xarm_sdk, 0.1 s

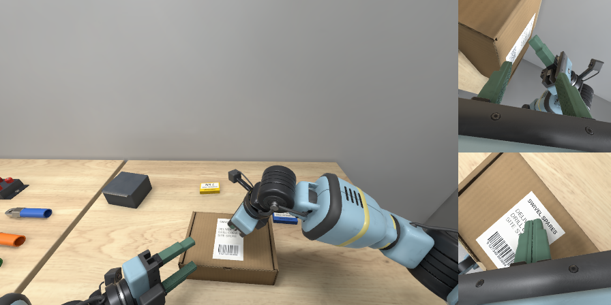R 498 -13 105, 25 40 -88, 85 -52 0, 0. L 395 87 134, 66 -72 -19, 27 -1 96, 60. Base. Camera 185 -1 550, 83 0 -56, 0 -100 0
right.set_servo_cartesian([498.2, -13.4, 104.8, 179.8, -28.2, 58.6])
right.set_gripper_position(0)
left.set_servo_cartesian([395.5, 86.7, 133.9, 101.1, 10.8, 44.7])
left.set_gripper_position(466)
base.move(0.0, 0.0, 0.0)

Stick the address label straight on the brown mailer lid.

right.set_servo_cartesian([473.6, -11.9, 101.6, 179.9, -28.0, 58.6])
right.set_gripper_position(36)
left.set_servo_cartesian([395.2, 132.0, 146.4, 101.0, 10.8, 44.6])
base.move(0.1, 0.1, 0.0)
